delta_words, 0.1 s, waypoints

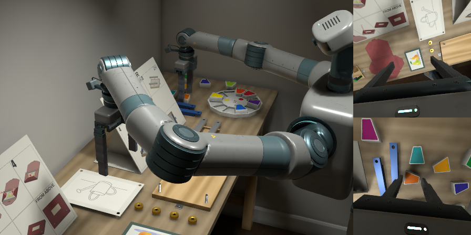R 55 1013 2118, 0 100 0, 47 0 88, 65. L -144 774 1205, 0 100 0, 49 0 87, 128. Base. Camera 1052, 1 47 88, 100 -2 0

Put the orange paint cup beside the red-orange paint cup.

R down 14 L right 0 B501500501
